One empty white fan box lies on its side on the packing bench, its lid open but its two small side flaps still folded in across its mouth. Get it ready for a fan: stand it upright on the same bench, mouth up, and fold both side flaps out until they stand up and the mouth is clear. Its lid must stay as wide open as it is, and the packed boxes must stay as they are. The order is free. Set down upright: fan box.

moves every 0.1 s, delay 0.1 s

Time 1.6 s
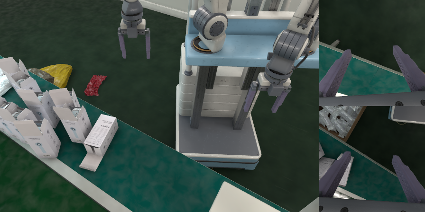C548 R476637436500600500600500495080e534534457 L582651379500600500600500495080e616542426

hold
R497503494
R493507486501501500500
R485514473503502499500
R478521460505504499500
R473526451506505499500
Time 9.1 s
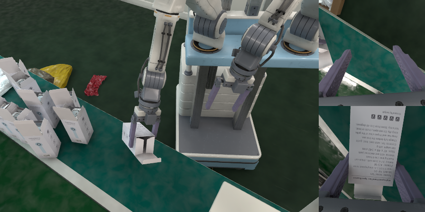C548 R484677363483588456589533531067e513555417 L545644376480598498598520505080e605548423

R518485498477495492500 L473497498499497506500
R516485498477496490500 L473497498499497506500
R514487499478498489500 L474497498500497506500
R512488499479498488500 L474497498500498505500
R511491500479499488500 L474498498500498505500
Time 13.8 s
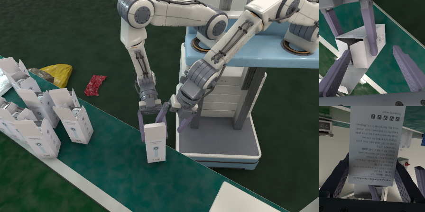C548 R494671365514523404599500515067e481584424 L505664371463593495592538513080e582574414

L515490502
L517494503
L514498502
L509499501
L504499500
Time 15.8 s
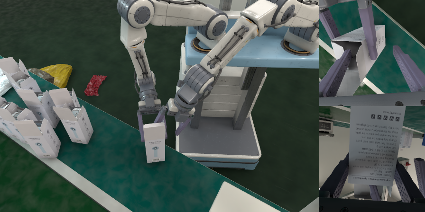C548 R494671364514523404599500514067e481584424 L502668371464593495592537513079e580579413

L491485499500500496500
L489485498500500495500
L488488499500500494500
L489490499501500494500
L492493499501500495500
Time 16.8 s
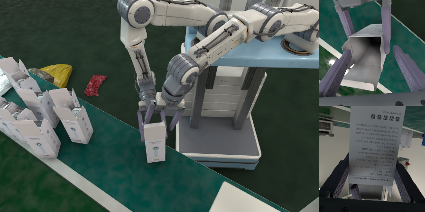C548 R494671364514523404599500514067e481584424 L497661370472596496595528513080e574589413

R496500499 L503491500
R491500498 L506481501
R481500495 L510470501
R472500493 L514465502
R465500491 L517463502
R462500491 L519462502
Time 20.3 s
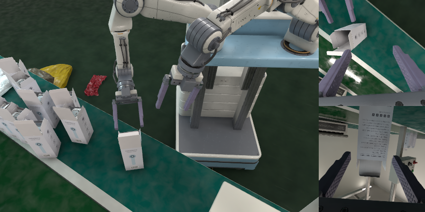C548 R470669382513523404599500514080e473582447 L508637371473596496595527513080e584569417

R496486532
R498491520
hold
hold
hold
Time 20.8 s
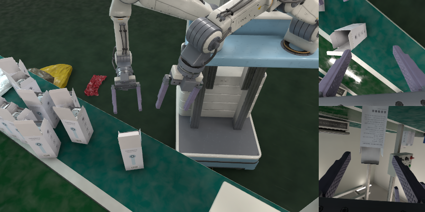C548 R469665392514522404599500514080e473578455 L508637371473596496595527513080e584569417

hold
hold
hold
hold
hold
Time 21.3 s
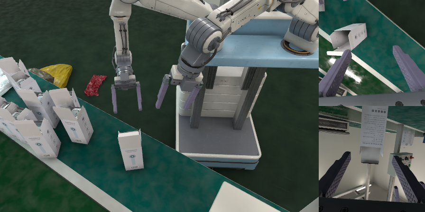C548 R469665392514522404599500514080e473578455 L508637371473596496595527513080e584569417

hold
hold
hold
hold
hold
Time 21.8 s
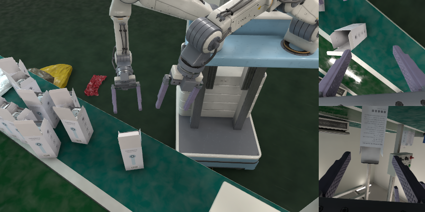C548 R469665392514522404599500514080e473578455 L508637371473596496595527513080e584569417

done
